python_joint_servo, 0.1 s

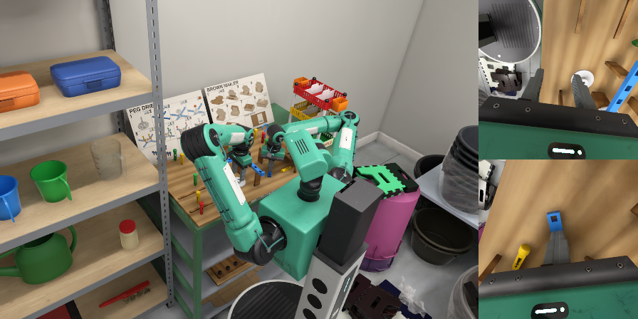R joints 115 64 -108 131 -80 86 -62, 430 -278 41, 1 0 -100, 81 59 1, 0. L joints 149 11 -121 114 -37 61 -29, 403 -12 162, 1 -2 -100, 98 -19 2, 46. Torso joints 453. Base. Camera -418 921 1166, 53 -60 -60, -71 -70 7
right.servo_j([2.007, 1.117, -1.884, 2.278, -1.391, 1.509, -1.076])
right.gripper.move(0.000)
left.servo_j([2.605, 0.189, -2.115, 1.995, -0.640, 1.067, -0.503])
left.gripper.move(0.046)
torso.move(0.453)
base.move(0.000, 0.000, 0.000)

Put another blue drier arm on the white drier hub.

right.servo_j([2.005, 1.115, -1.884, 2.276, -1.390, 1.508, -1.076])
right.gripper.move(0.034)
